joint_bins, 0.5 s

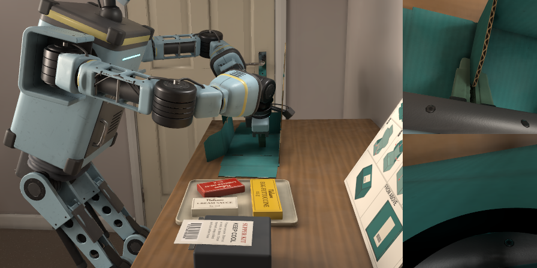R joints 99 22 -82 81 -92 67 -123, 556 -11 15, 3 43 -90, -2 -90 -43, 0. L joints 118 34 -110 108 59 -66 81, 551 140 18, 45 -2 -89, -4 -100 0, 3. Torso joints 420. Base. Camera 584 -1270 390, -16 95 -26, 99 16 -5

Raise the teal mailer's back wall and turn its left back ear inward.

133 135 131 139 131 134 133 1 128 128 128 127 131 129 127 0 128 128 128 128
